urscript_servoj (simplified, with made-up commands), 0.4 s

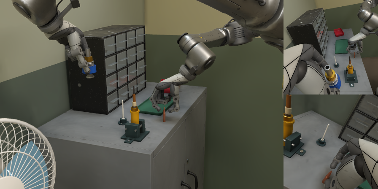R joints 65 41 -70 115 -143 69 -97, 536 12 940, 0 21 -98, 98 22 5, 15, tips 16 29 122, 18 73 124, 7 47 80, -11 44 71. L joints 104 84 -103 94 152 -64 -37, 575 343 1164, -33 -22 -92, -54 84 0, 19, tips 15 -27 134, 17 -74 135, 7 -49 68, -11 -47 60. Torso joints 778. Base. Camera -66 1000 1364, 55 -78 -30, -82 -57 -2
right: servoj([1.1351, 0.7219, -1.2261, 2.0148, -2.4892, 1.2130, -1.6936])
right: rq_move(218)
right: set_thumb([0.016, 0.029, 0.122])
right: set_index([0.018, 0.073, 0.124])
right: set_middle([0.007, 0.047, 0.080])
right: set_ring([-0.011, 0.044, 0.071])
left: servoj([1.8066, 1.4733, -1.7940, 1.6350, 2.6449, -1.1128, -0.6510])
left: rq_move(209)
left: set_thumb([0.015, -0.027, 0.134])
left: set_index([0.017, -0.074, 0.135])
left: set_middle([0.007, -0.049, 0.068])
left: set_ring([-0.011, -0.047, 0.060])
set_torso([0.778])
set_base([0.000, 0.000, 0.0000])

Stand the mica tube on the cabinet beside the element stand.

right: servoj([1.2706, 0.6539, -1.1669, 1.9677, -2.3560, 1.3011, -1.7027])
right: rq_move(217)
right: set_index([0.017, 0.073, 0.124])
right: set_ring([-0.011, 0.044, 0.070])
left: servoj([1.8055, 1.4729, -1.7936, 1.6322, 2.6458, -1.1146, -0.6528])
left: rq_move(245)
left: set_thumb([0.017, -0.050, 0.127])
left: set_index([0.020, -0.052, 0.129])
left: set_ring([-0.011, -0.046, 0.061])
set_base([0.000, 0.000, 0.0001])
